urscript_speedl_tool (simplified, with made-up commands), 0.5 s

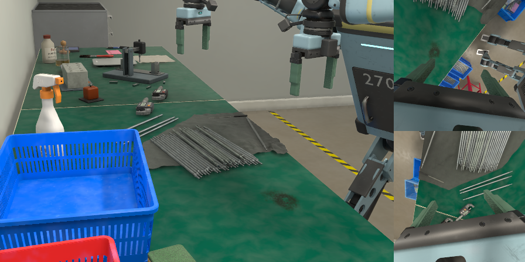R -6 232 1437, 0 100 0, -63 0 -78, 110. L 273 253 1047, 0 100 0, 79 0 61, 110. Camera 485, 1 33 94, 100 -2 0

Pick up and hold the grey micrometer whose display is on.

right: speedl(in_tool([-0.199, -0.024, 0.135, -0.01, -0.01, 0.70]), a=5)
right: rq_move(70)
left: speedl(in_tool([-0.001, 0.001, 0.001, 0.00, 0.00, -1.67]), a=5)
left: rq_move(0)
